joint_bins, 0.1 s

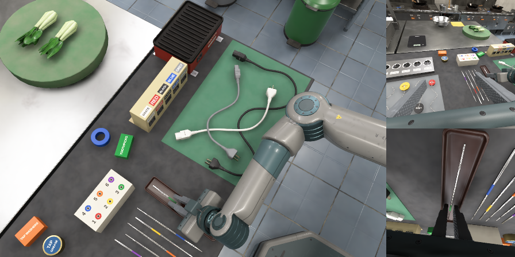R joints 65 12 -94 99 -154 89 -84, 655 27 19, 63 -5 -78, 8 100 1, 14. L joints 4 52 24 143 -116 85 32, 513 382 279, 77 -26 -59, -17 -96 21, 128. Torso joints 750. Camera 541 146 974, 19 -34 -92, -85 -53 2

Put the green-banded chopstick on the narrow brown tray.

129 128 129 129 129 129 128 28 128 128 128 128 128 128 128 255 128
